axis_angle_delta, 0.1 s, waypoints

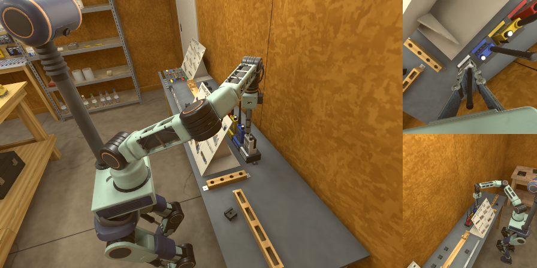R 568 45 1019, 0 0 -100, 50 86 0, 13. Base. Camera 183 -639 1590, 19 77 -61, 95 -30 -9

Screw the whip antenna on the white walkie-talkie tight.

position: -0.5 0.0 0.0; rotation: -0.01 0.00 -1.00 54.7; gripper: 0.1
base: 0.0 0.0 0.0
